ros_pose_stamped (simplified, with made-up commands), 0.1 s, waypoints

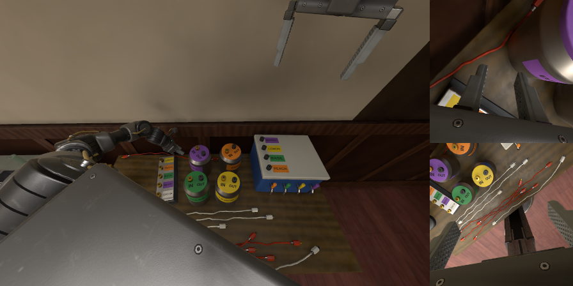R 457 12 1495, 0 0 -100, 0 -100 0, 110. L 488 477 887, 38 -29 -88, -49 -87 7, 35. Base. Camera 118 37 1609, 56 30 -77, 47 -88 0
right_pose: {position: {x: 0.4567, y: 0.0117, z: 1.4949}, orientation: {x: 1.000, y: 0.000, z: 0.000, w: 0.000}}
right_gripper: {position: 0.1100}
left_pose: {position: {x: 0.4884, y: 0.4772, z: 0.8868}, orientation: {x: 0.940, y: -0.237, z: 0.228, w: 0.095}}
left_gripper: {position: 0.0349}
base: {forward: 0.0000, left: 0.0000, turn_left: 0.000}

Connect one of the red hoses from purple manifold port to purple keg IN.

right_pose: {position: {x: 0.4563, y: 0.0117, z: 1.4949}, orientation: {x: 1.000, y: 0.000, z: 0.000, w: 0.000}}
left_pose: {position: {x: 0.5315, y: 0.4742, z: 0.7947}, orientation: {x: 0.937, y: -0.267, z: 0.211, w: 0.079}}
